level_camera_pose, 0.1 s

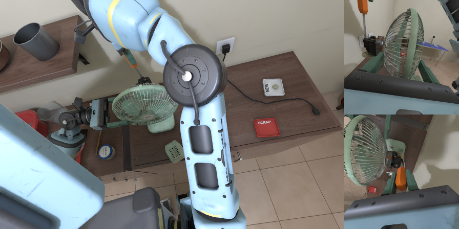R -214 382 381, 0 100 2, -58 -2 82, 25. L -276 504 246, 99 7 13, 13 0 -99, 93. Base. Camera 786, -16 91 39, 98 18 0
R446596345500600502442498582025 L431626311599507513513500401093 B500500500

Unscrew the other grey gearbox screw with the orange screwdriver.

R447597345500600501410500544000 L431626312599507513513500401092
